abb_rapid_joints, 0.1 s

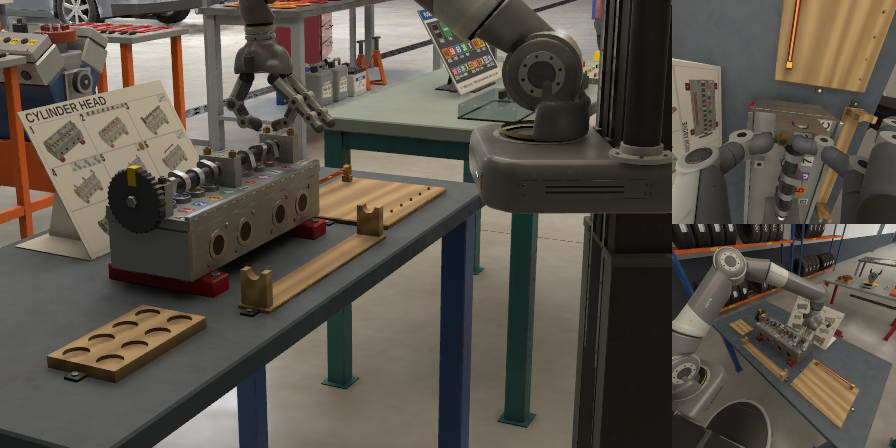R joints 11 49 -47 81 12 81 115, 534 -404 197, -5 2 -100, -94 34 5, 21, tips 0 -24 158, 30 123 158, 0 20 159, -30 125 157. Torso joints 806. Base. Camera 327 1646 614, 3 -96 -29, -100 -3 -1
MoveAbsJ [10.7,49.1,-47.5,81.3,12.4,80.5,114.5], vmax, fine, tool0;
g_MoveTo 20.7;
Set_thumb [0.0,-24.3,158.0];
Set_index [30.3,123.3,158.3];
Set_middle [0.0,19.7,159.2];
Set_ring [-30.3,124.5,157.0];
Set_torso [806.1];
Set_base [0.0,0.0,0.0];

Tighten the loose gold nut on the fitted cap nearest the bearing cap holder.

MoveAbsJ [13.0,47.0,-42.1,81.7,8.4,77.2,96.6], vmax, fine, tool0;
g_MoveTo 22.7;
Set_thumb [0.0,-24.9,157.4];
Set_index [30.3,124.7,157.4];
Set_middle [0.0,21.2,159.9];
